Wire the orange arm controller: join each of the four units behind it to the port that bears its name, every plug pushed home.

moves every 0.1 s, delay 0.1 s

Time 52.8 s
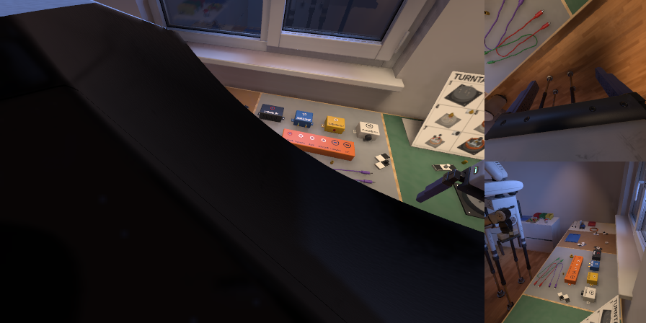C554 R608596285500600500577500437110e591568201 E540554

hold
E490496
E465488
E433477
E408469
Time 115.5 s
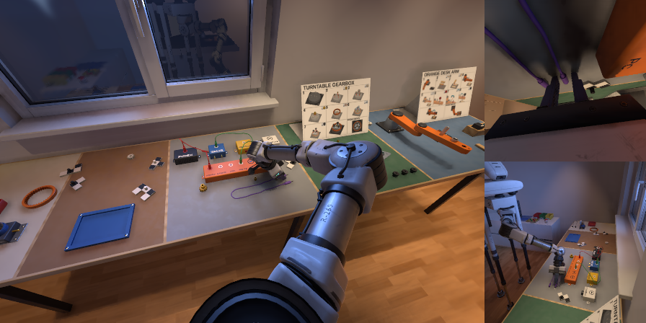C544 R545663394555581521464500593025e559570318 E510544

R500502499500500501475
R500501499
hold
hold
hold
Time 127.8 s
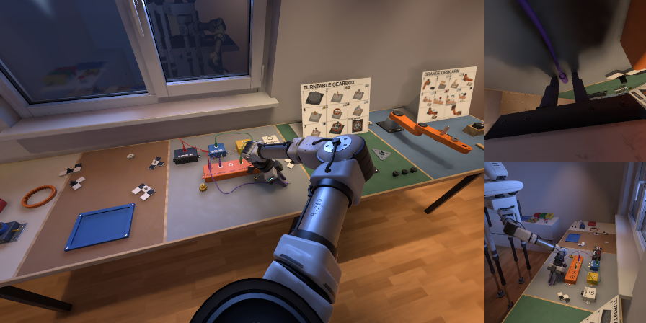C544 R546662384565576500500500600025e554569322 E510544

hold
hold
hold
R500501500
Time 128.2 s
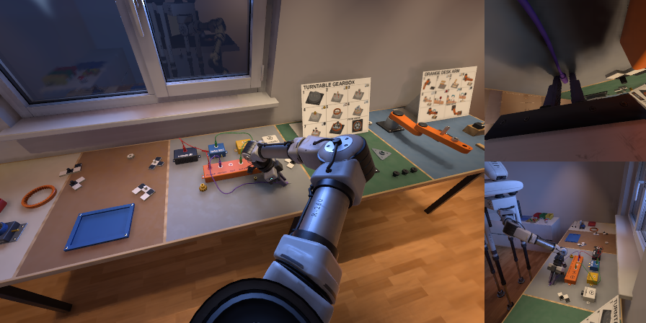C544 R546662383564577500500500600011e554569321 E510544

hold
hold
R500497500
R500491499
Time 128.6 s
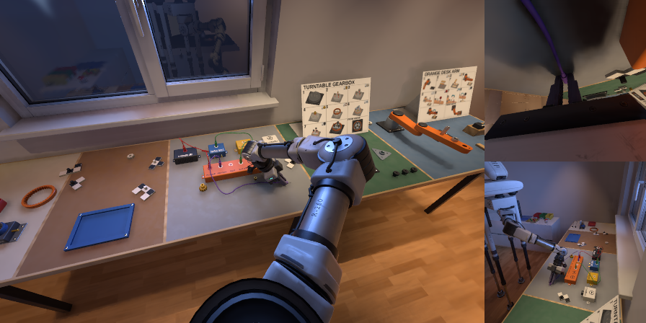C544 R546662384564577500500500600010e554569321 E510544

R501481499501501500500e502485496
R502474497503503501500e506481492
R504470495506506503500e511478487
R507470493508509505500e515477482
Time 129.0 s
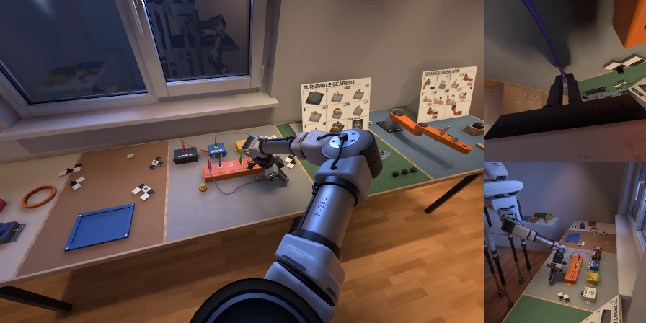C544 R546655383563577500502498600010e556564319 E510544

R508470492511511506500
R507471491512512506500e523488475
R502472493512513506500e522496477
R496474498512513507500
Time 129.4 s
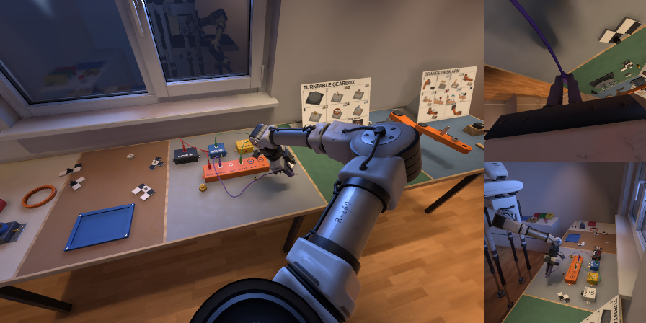C544 R549642379557582504518483597010e564556310 E510544

R488476504512513507500
R481477508513512506500
R476478510513512506500
R475479511512513507500
